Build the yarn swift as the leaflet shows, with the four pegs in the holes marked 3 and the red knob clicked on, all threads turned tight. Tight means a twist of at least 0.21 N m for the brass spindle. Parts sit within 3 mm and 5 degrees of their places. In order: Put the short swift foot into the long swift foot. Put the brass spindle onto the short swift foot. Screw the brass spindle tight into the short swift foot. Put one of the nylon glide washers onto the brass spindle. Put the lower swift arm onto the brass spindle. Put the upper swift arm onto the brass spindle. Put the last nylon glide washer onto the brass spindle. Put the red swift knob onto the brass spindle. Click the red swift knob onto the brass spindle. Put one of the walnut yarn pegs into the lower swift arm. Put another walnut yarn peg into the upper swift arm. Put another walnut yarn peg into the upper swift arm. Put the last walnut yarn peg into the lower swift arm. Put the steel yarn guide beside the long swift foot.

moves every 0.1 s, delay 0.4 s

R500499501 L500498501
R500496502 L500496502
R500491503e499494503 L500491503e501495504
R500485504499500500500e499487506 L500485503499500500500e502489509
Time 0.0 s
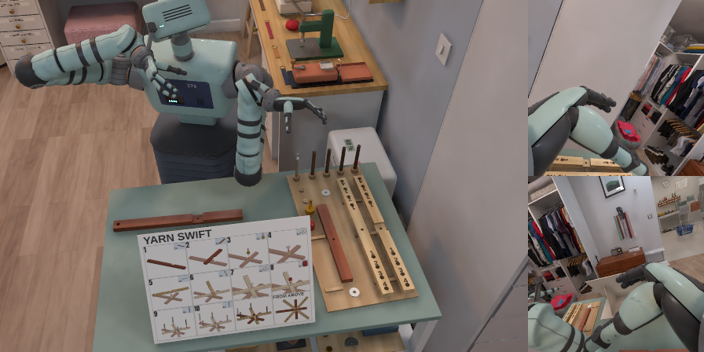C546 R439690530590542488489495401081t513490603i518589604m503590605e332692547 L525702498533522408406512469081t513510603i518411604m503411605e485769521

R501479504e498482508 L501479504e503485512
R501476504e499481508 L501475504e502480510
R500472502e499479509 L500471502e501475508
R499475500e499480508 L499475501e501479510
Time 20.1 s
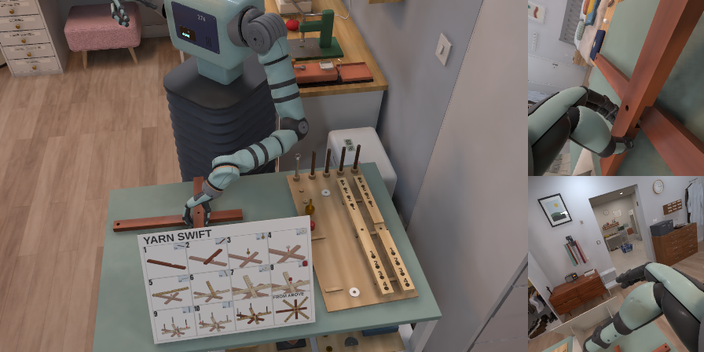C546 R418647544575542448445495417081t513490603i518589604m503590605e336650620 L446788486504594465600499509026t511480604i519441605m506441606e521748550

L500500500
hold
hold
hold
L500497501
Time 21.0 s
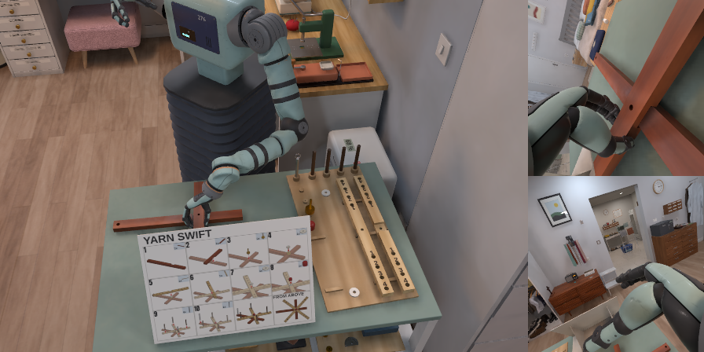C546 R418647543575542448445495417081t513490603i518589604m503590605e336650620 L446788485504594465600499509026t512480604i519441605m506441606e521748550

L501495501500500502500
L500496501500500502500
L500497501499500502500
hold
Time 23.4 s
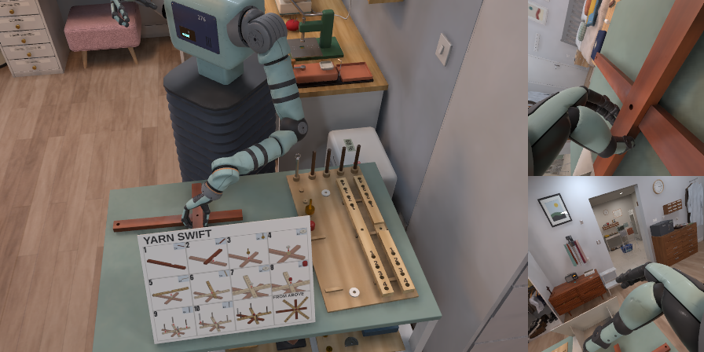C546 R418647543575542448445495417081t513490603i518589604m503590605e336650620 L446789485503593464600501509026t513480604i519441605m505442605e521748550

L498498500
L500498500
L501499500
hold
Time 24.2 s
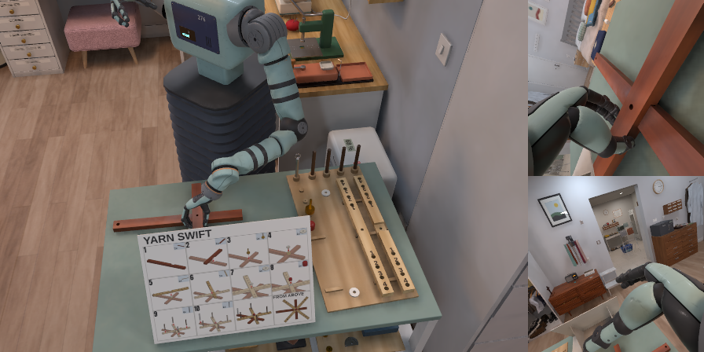C546 R418647543575542448445495417081t513490603i518589604m503590605e336650620 L445789485503593464600501509026t513480604i519441605m505442605e521748550

L499499502
L500501501
L500502500501500500500
L500502501
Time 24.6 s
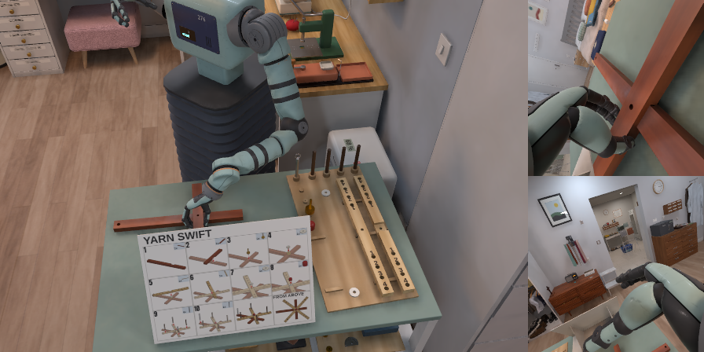C546 R418647543575542448445495417081t513490603i518589604m503590605e336650620 L446789485503593464600501509026t513480604i519441605m505442605e521748550

L500502501
hold
hold
Lt501478493i499510497m499511496
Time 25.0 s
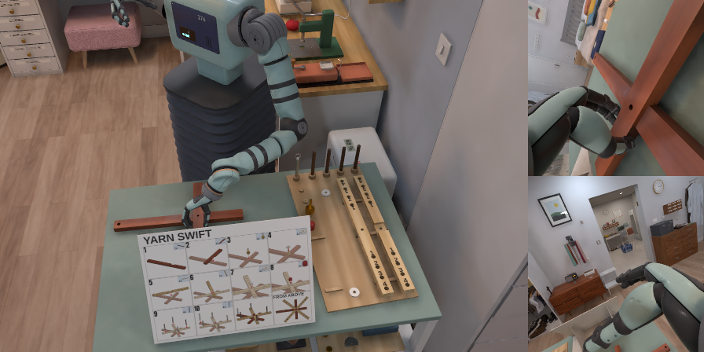C546 R418647543575542448445495417081t513490603i518589604m503590605e336650620 L445790485503594465600501509026t513481604i520442605m506442605e521748550

Lt500491498i499504499m500505499
Lt500501500i500499500m500499500
Lt500501500i500499500
Lt500501500i500498500m500498500
Lt500501500i500498500m500498500
Lt500504500i500495500m500495500
Lt500507500i500494500m500493500
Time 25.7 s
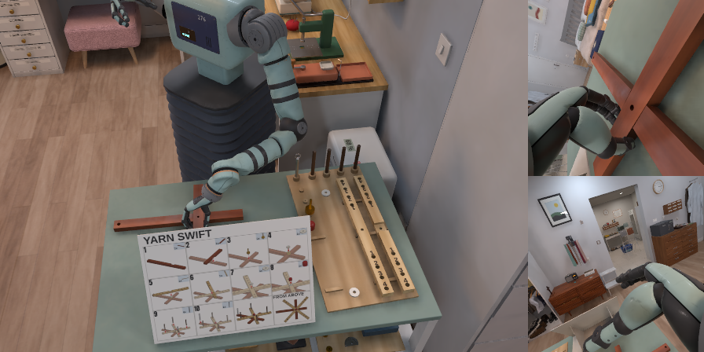C546 R418647543575542448445495417081t513490603i518589604m503590605e336650620 L445791485503594465600501509028t513482604i520441605m506441606e520748550

Lt500505500m500495500
Lt500502500
hold
L500490501
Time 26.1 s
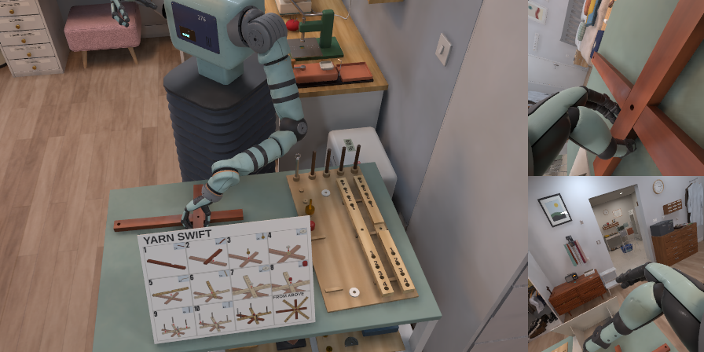C546 R418647543575542448445495417081t513490603i518589604m503590605e336650620 L445791485503594465600501509035t513485604i520437605m506437606e520748550

L500479501t500498500i500501500m499501500
L500466501501500500500
L501456501503499500500t500499500e504491487
L504450501506499501500e505487482
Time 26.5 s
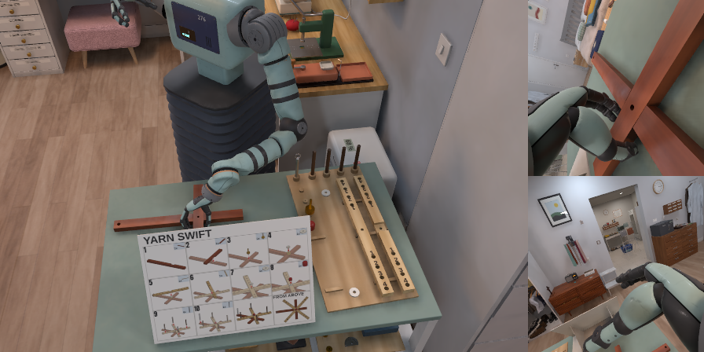C546 R418647543575542448445495417081t513490603i518589604m503590605e336650620 L445791485503594465600501509042t513489604i520434605m506434606e520748550

L509447500509499501500e509480476
L517450501511499501500
L525454502512498501500
L535464503512498501500
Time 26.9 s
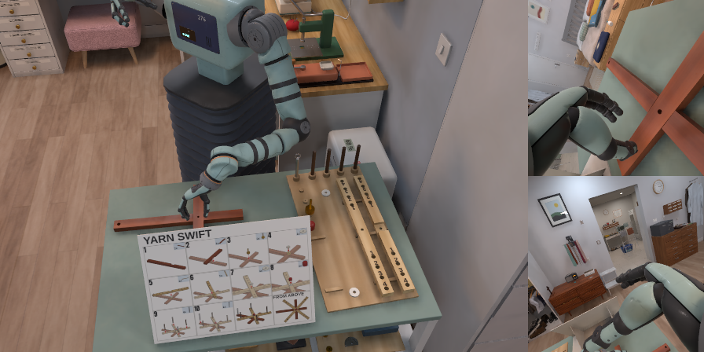C546 R418647543575542448445495417081t513490603i518589604m503590605e336650620 L446775485503595468600501510040t513487604i520435605m505434606e523745547

L544474504511499501500
L550486505511499501500e533482509
L552495505511499501500e531487516
L553501506508499501500e529490521
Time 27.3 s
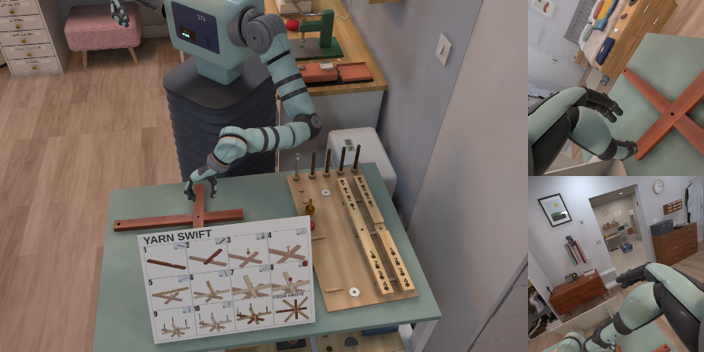C546 R418647543575542448445495417081t513490603i518589604m503590605e336650620 L455756486502599483599500512040t513487604i520435605m505434606e530735538

L553503506e527492525
L553505507e524494527
L552505509e522495528
L552507510e519496528
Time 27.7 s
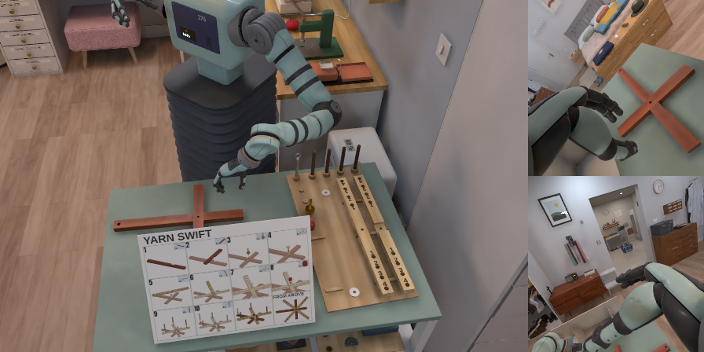C546 R418647543575542448445495417081t513490603i518589604m503590605e336650620 L476751489500600498599501514040t513487604i520435605m505434606e544727541

L552509510e516497527
L551511510e512498526
L550514511e509500524
L546517510
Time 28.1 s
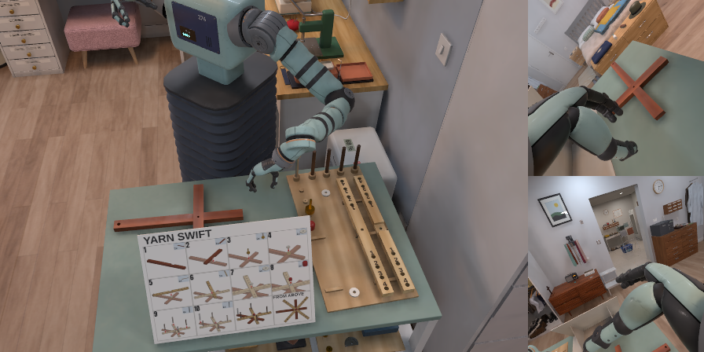C546 R418647543575542448445495417081t513490603i518589604m503590605e336650620 L499754492499600499599501514040t513487604i520435605m505434606e555724553

L541520509
L531519507
L519516505
L509509502
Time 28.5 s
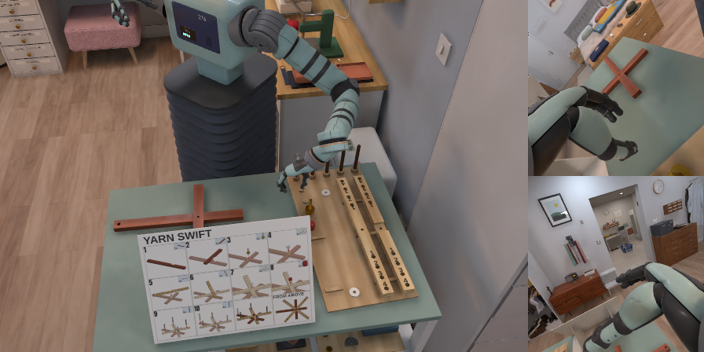C546 R418647543575542448445495417081t513490603i518589604m503590605e336650620 L521760496499600499599501514040t513487604i520435605m505434606e561724565

L502502501
hold
hold
L500504501
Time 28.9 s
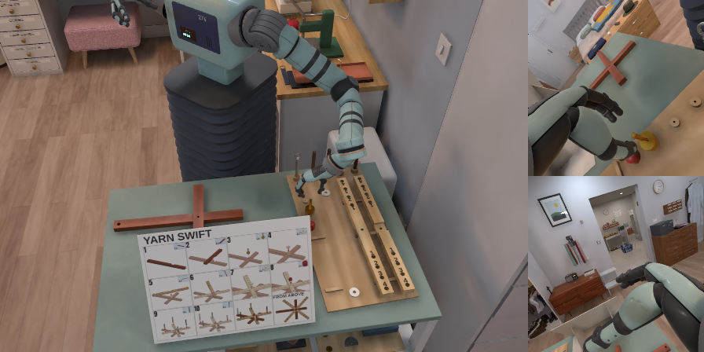C546 R419647543575542448445495417081t513490603i518589604m503590605e336650620 L532768498499600500599501514040t513487604i520435605m505434606e561726570

L499511501
L499516500
L499519500
L499520501500500499500
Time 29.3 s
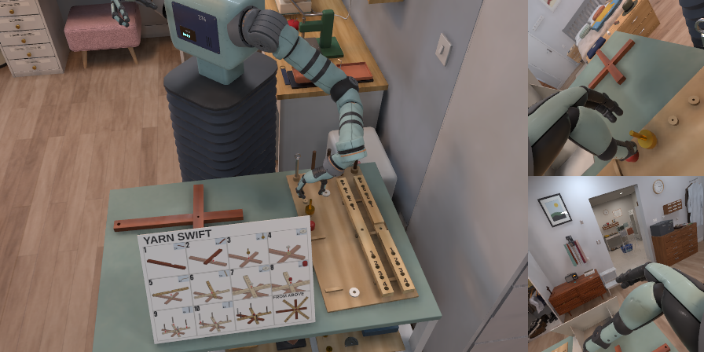C546 R418647543575542448445495417081t513490603i518589604m503590605e336650620 L533768498500600500599500514040t513487604i520435605m505434606e561726570

L500521502e489512499
L500518501e489511499
L499513501500500500500t500497500i500503500m500503500e492508499
L499509501t500495500i500505500m500506500
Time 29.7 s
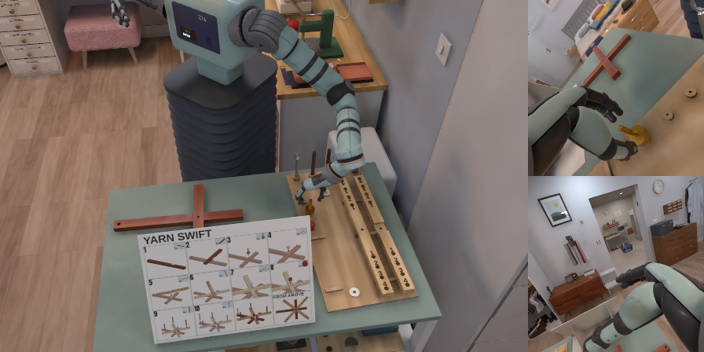C546 R418647543575542448445495417081t513490603i518589604m503590605e336650620 L532777497500600500599500514040t513487604i520435605m505434606e558730570

L500506501
Lt500496500i500505500m500506500
Lt500496500i500505500m500506500
Lt500496500m500506500
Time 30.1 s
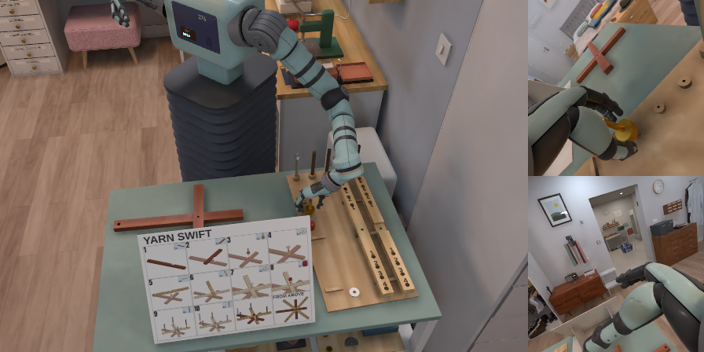C546 R418647543575542448445495417081t513490603i518589604m503590605e336650620 L532785497500600500599500514038t513486604i520436605m505436606e554734569

Lt500496500i500505500m501501499
Lt499500500i500501500m500502499
Lt500494498i499502499m500504498
Lt501487497i499505499m500508498
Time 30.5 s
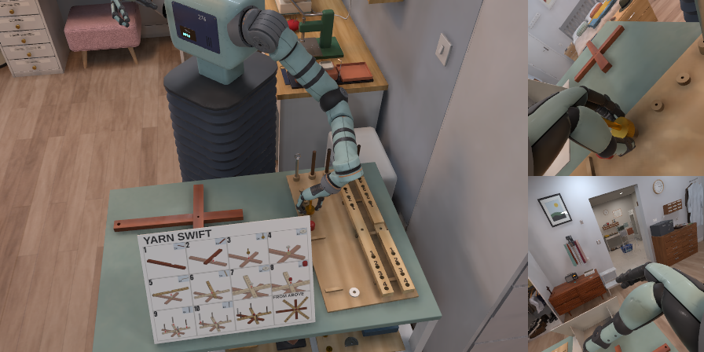C546 R418647543575542448445495417081t513490603i518589604m503590605e336650620 L532786497500600500599500514027t513481604i520442605m505443606e553735569

Lt502483496i499507498m500509497
L500496502
L500494502i499508498m499509497
L500492501
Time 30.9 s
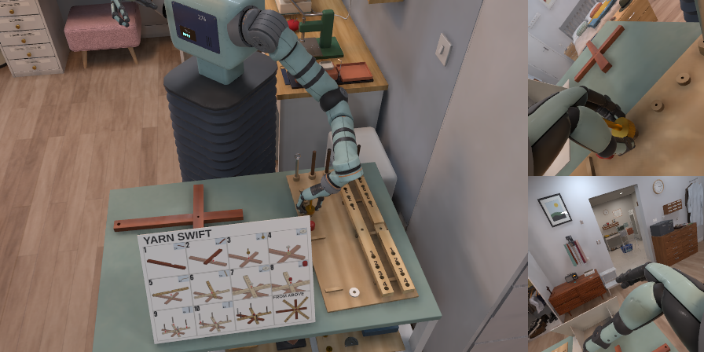C546 R418647543575542448445495417081t513490603i518589604m503590605e336650620 L532786497500600500599500514025t513481604i520443605m505444605e553735569

L500489501
L500486502t501484496m500509497
L500484501
L500484501
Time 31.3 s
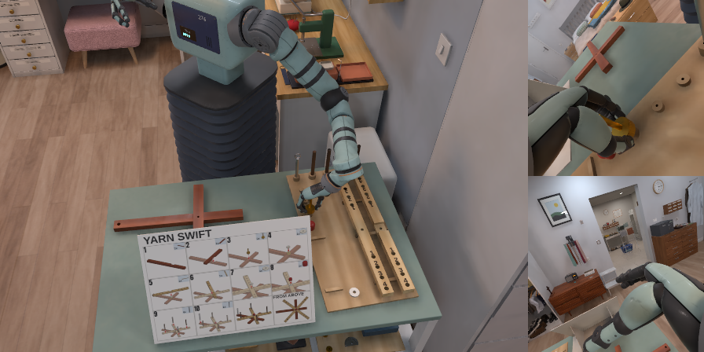C546 R418647543575542448445495417081t513490603i518589604m503590605e336650620 L532785497500600500599500514023t513479604i520444605m505444605e554734570

L499487501
L499492501
hold
hold
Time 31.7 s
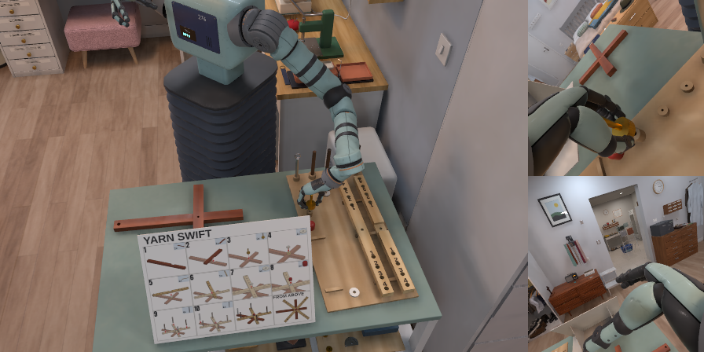C546 R418647543575542448445495417081t513490603i518589604m503590605e336650620 L532779497500600500599500514023t513480604i520444605m505445606e556732570

hold
L499487502
L498474502
L495462503
L490453504e514480499
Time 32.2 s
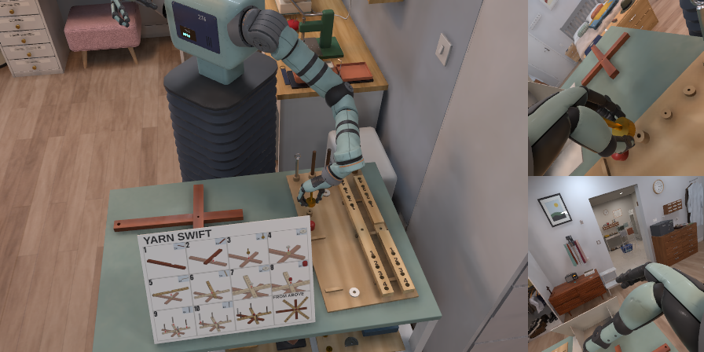C546 R418647543575542448445495417081t513490603i518589604m503590605e336650620 L532777497500600500599500514023t513480604i520444605m505445606e557730570

L483450507
L476451509
L469455509
L463459509
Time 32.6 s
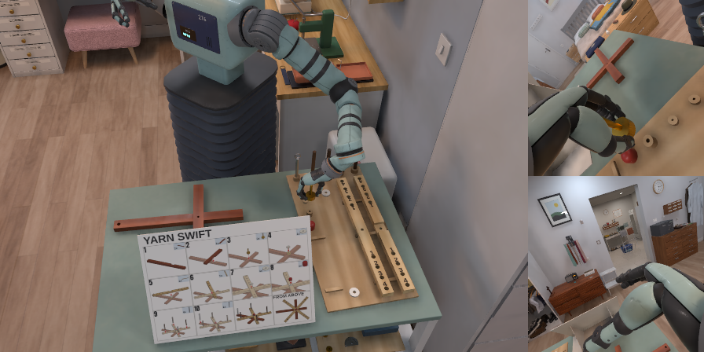C546 R418647543575542448445495417081t513490603i518589604m503590605e336650620 L531767498501600500599499514023t513480604i520444605m505445606e561725570

L458464507
L453470504e497489476
L450477500
L448485497
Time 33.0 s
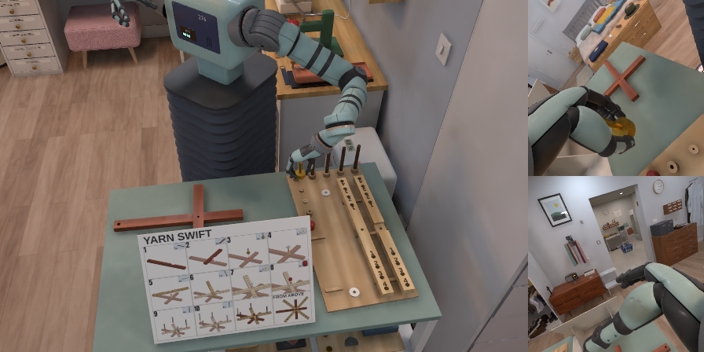C546 R418647543575542448445495417081t513490603i518589604m503590605e336650620 L521747501501600500599499514023t513480604i520444605m505445606e567716569

L446496496
L446505495
L448513494e474512467
L450519494t500484496m500508497e470520471
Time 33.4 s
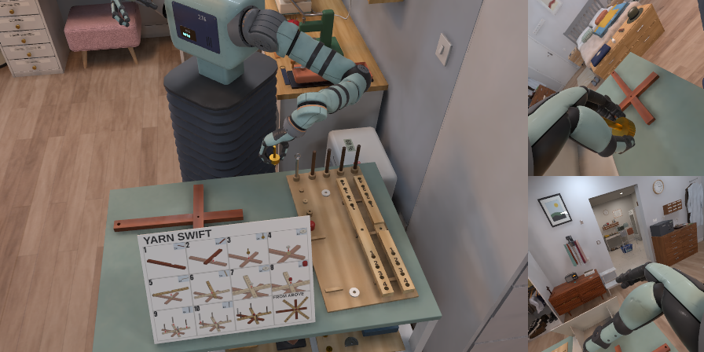C546 R418647543575542448445495417081t513490603i518589604m503590605e336650620 L501735502501600500599499514023t513480604i520444605m505445606e566709558

L452524495e467525476
L454527495e465528481
L457532495e463531487
L460536496e464533493
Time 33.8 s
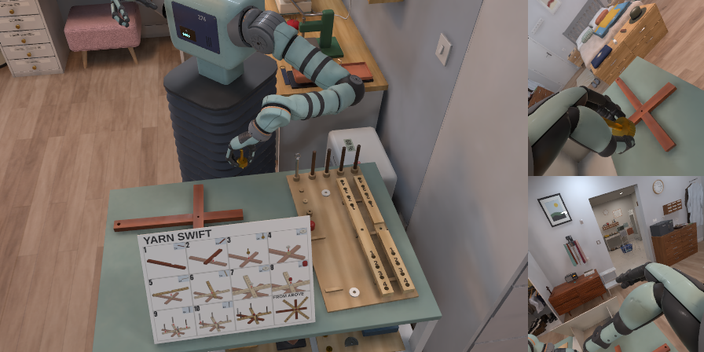C546 R418647543575542448445495417081t513490603i518589604m503590605e336650620 L478737499501600501599498514023t513480604i520444605m505445606e558709542

L465541497e466533499
L472545497e470531505
L480545498e475527510
L487543500e480523512
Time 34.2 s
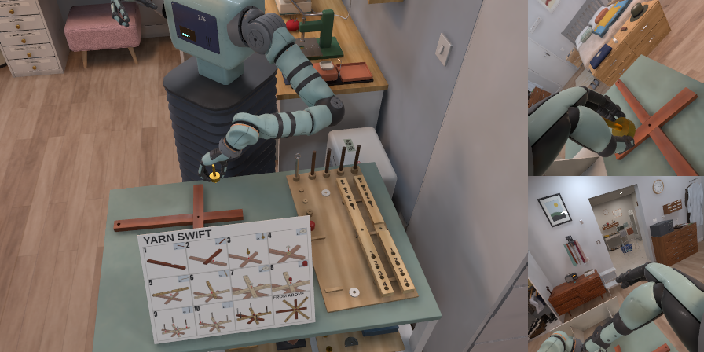C546 R418647543575542448445495417081t513490603i518589604m503590605e336650620 L459750496501600501599499514023t513480604i520444605m505445606e543720533

L493535501499500500500e486517511
L497525502
L499512502
L500503501
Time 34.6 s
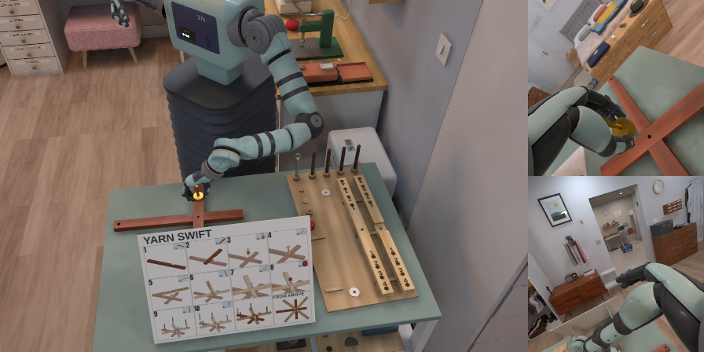C546 R418647543575542448445495417081t513490603i518589604m503590605e336650620 L446770494500600501599499514023t513480604i520444605m505445606e530733535

hold
hold
hold
L500499501
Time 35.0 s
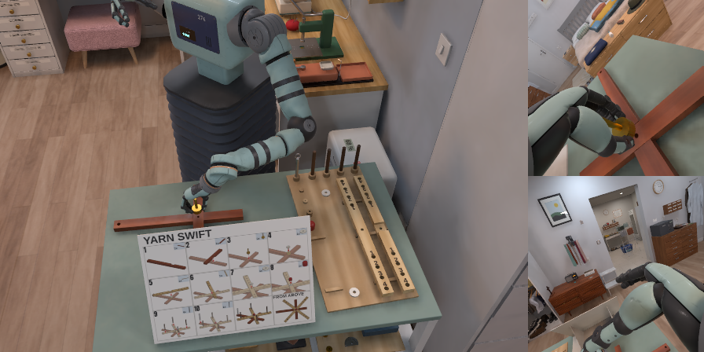C546 R418647543575542448445495417081t513490603i518589604m503590605e336650620 L445781494500600501599500514023t513480604i520444605m505445606e526738538

L500501501
L500502501
L500501501
L500501501
L500502501
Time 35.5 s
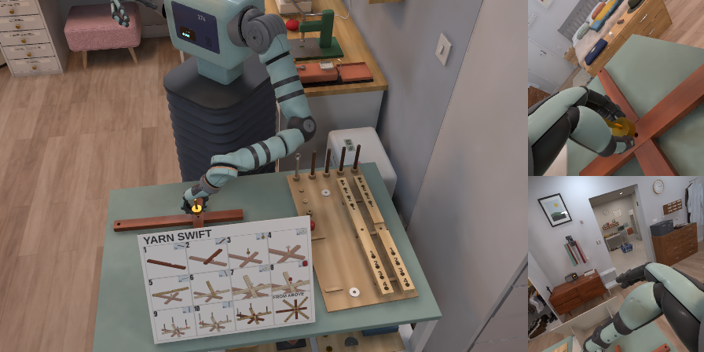C546 R418647543575542448445495417081t513490603i518589604m503590605e336650620 L445782494500600501599500514023t513480604i520444605m505445606e526738538

L500502501499500500500
L500501501
L500502502
L500503502
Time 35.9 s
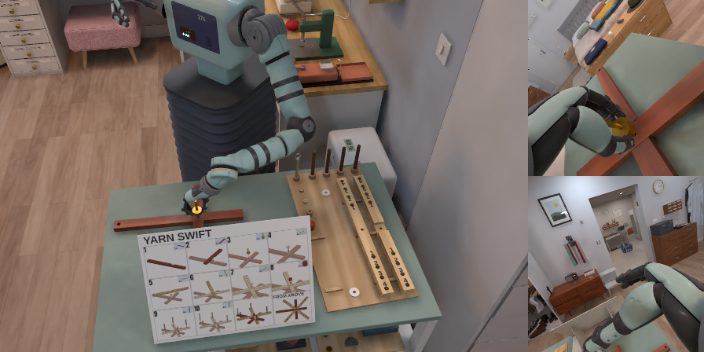C546 R418647543575542448445495417081t513490603i518589604m503590605e336650620 L445783494500600501599500514023t513480604i520444605m505445606e526738539

L500503501
L500503501
hold
L500499501
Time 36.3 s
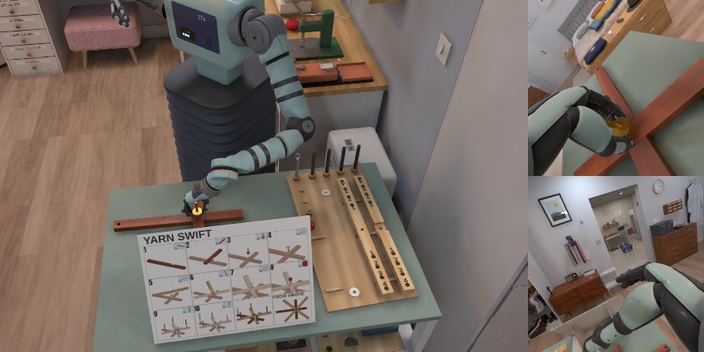C546 R418647543575542448445495417081t513490603i518589604m503590605e336650620 L445785494500600500599500514023t513480604i520444605m505445606e525739539

hold
hold
L501500501
L501501502500501500500
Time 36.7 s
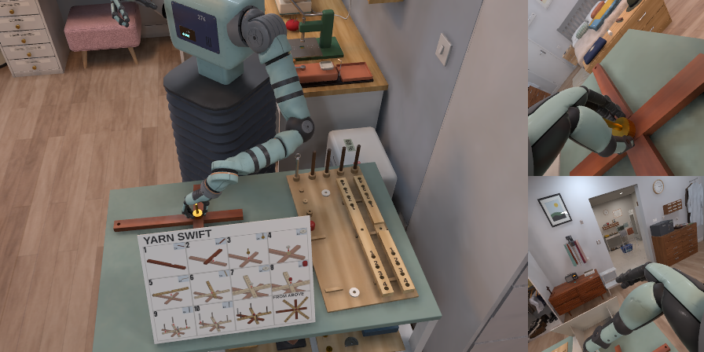C546 R418647543575542448445495417081t513490603i518589604m503590605e336650620 L445787494500600500599500514023t513480604i520444605m505445606e525740540

L501501502500508500500
L501500501500516500500
L501500501500525500500
L500501501500532500500
L500500501500535500500e479493482
L501500501500535499500t500485496m500507498
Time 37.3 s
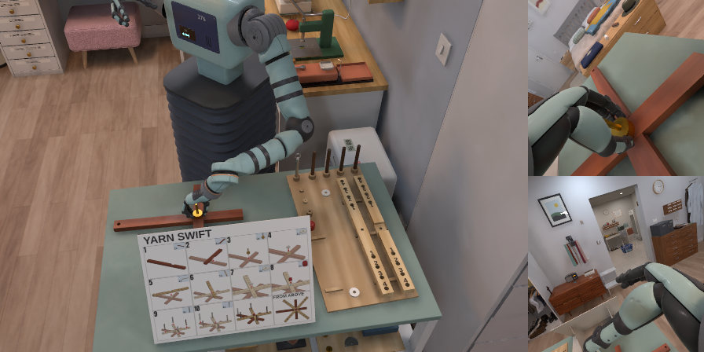C546 R418647544575542448445495417081t513490603i518589604m503590605e336650620 L445787494500600500600500506023t513480604i520444605m505445606e525739539

L500500501501535499500
L500500501501535500500
L501500501500536500500
L501500501500536499500
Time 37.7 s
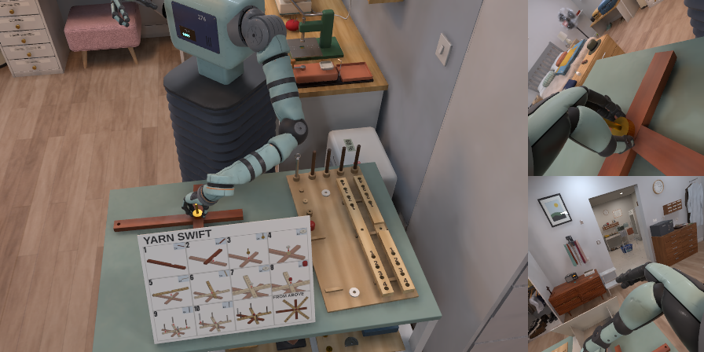C546 R418647543575542448445495417081t513490603i518589604m503590605e336650620 L445787494500600499592500460023t513480604i521444605m505445605e519736532

L500500501500536499500
L500500501500535499500
L500500501500535499500
L501500501500536500500
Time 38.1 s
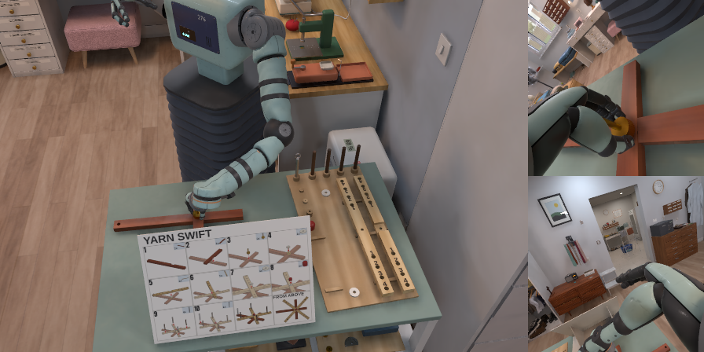C546 R418647543575542448445495417081t513490603i518589604m503590605e336650620 L445787494499600500559500419023t513479604i521444605m505445606e508731525

L500499501500536500500
L500499501500536499500
L500500501499535499500
L500499501499535500500
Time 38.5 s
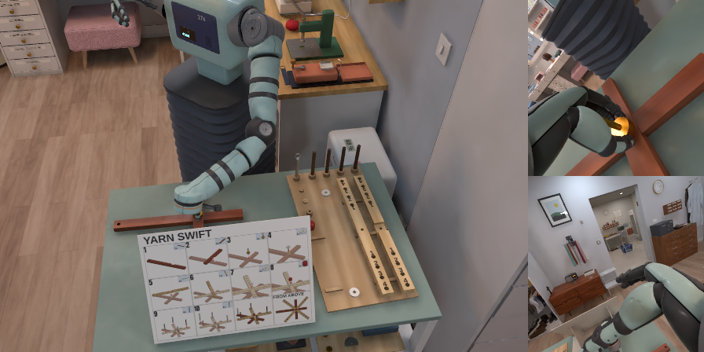C546 R418647544575542448445495417081t513490603i518589604m503590605e336650620 L445787494500600500510500400023t513479604i521444605m505445606e495727520

L500499501500536500500e488493498
L500499500500535499500e491490495
L500499500500530499500e495492496
L500500501500525500500t499489497i499506498m500506498
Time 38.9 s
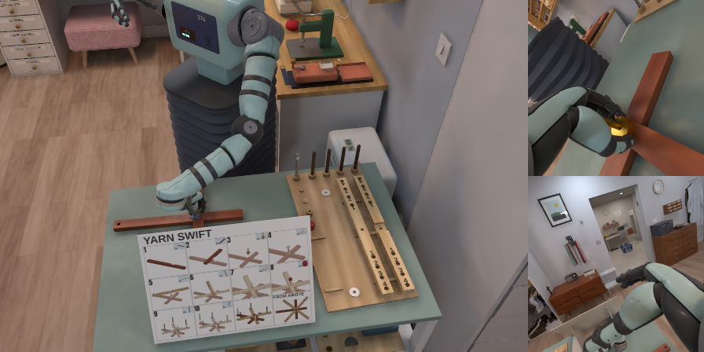C546 R418647544575542448445495417081t513490603i518589604m503590605e336650620 L445787494500600500458500409022t514479604i521444605m505445606e485724519

L501499501500518500500t500496499i500502499m500502499e499498499
L501499501500512500500t500501500i500499500m500499500
L500499501500506500500t500501500
L500498501t500502500i500498500m500498500
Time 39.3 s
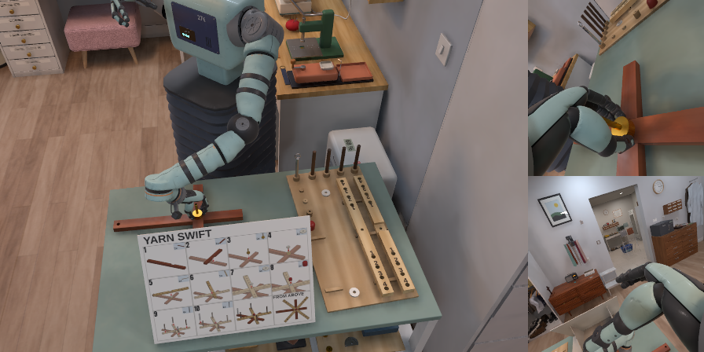C546 R418647544575542448445495417081t513490603i518589604m503590605e336650620 L445787494500600500421500439023t513479604i521444605m505445606e482721518

L501497501500497500500t500502500i500498500m500498500
L501497501500491500500t500505500i500494500m500493500
L500497501499481500500t499506500i499494500m500492499
L500498501499471500500t499504500m501494499
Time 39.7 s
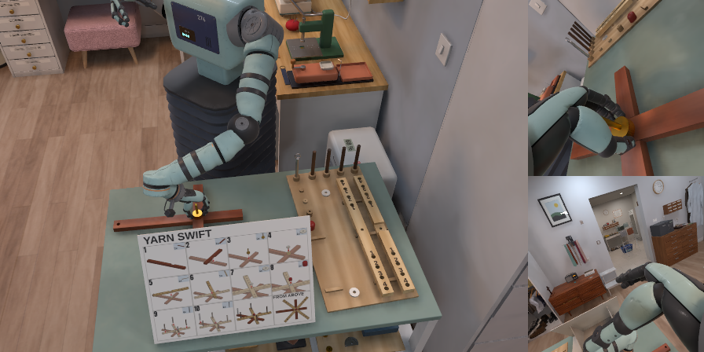C546 R418647543575542448445495417081t513490603i518589604m503590605e336650620 L445787494500600500413500452026t514481604i521442605m505443606e483721518

L501498501500460500500t499501500
L501498501500450501500m501500500
L502499501500447501500
L501499501500446501500
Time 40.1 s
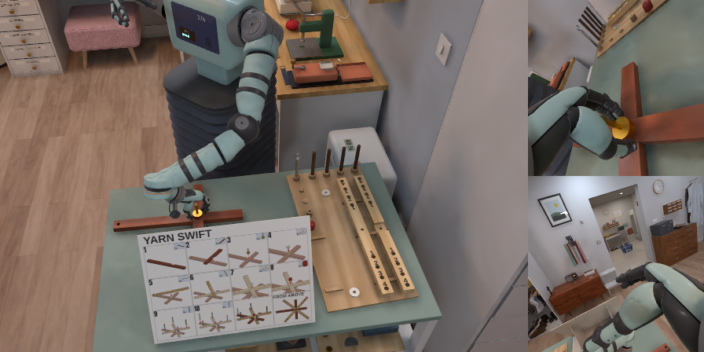C546 R418647543575542448445495417081t513490603i518589604m503590605e336650620 L444787494500600499425500434037t513486604i521436605m505436605e483720517

L501498501500446501500
L501498501500446501500
L501498501500446501500
L501499501500446501500
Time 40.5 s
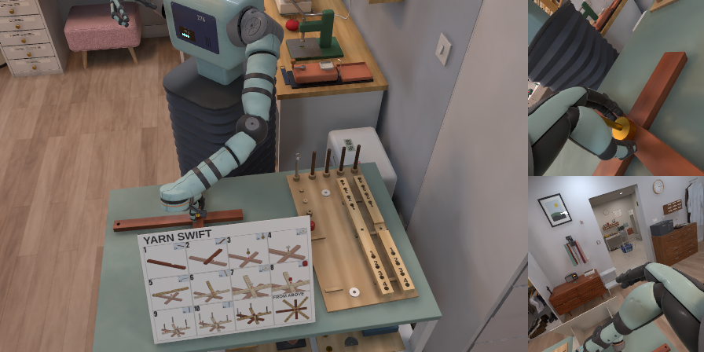C546 R418647543575542448445495417081t513490603i518589604m503590605e336650620 L445787494500600500489500401038t513486604i520435605m506435605e489720516

L501499501500446501500
L501498501499446501500
L501498501499446501500
L500498502499447501500
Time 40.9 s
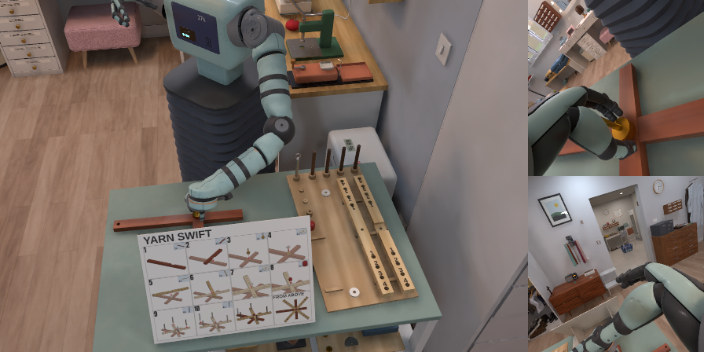C546 R418647543575542448445495417081t513490603i518589604m503590605e336650620 L445787494501600500565499424038t513486604i520435605m506435605e508722518

L499498502499455502500
L499498502499465502500t500497500i500502500m500503500
L499498502499476501500t500495500i500505500m500505500
L499498502499485501500
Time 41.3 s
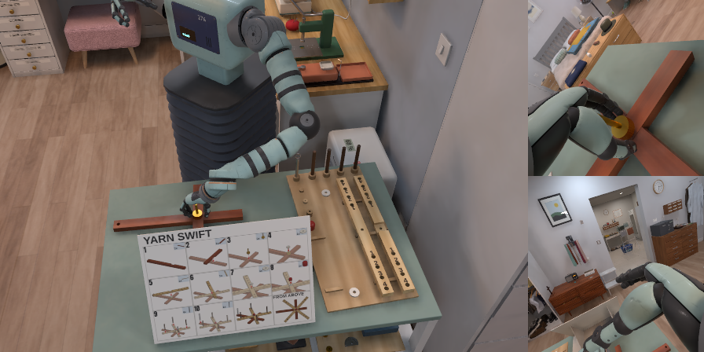C546 R418647543575542448445495417081t513490603i518589604m503590605e336650620 L445787494502600500600498496038t513486604i520435605m506435605e527723525

L500498502499493500500t500496500i500505500m500505500
Lt500496500i500505500m500505500
Lt500496500m500505500
L500499501t500496500i500499500m499500500
